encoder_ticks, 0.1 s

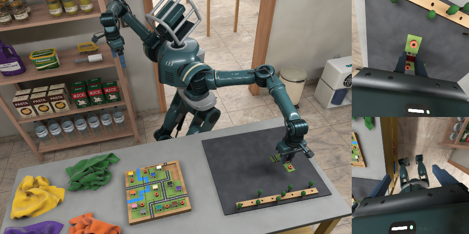R joints 148 17 -106 86 -36 98 -115, 350 -42 406, 0 0 -100, 0 -100 0, 110. L joints 75 141 -95 75 -74 79 6, -78 722 100, 0 0 -100, 96 -27 0, 21. Torso joints 364. Base. Camera 654 1128 1090, -33 -65 -69, -86 51 -8
3736,2245,837,3029,1643,3168,736,110,2896,3650,970,2896,1202,2952,2116,21,364,0,0,2048

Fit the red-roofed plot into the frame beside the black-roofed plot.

3735,2246,837,3030,1643,3167,736,110,2875,3666,988,3031,1196,2933,2227,0,365,0,0,2048
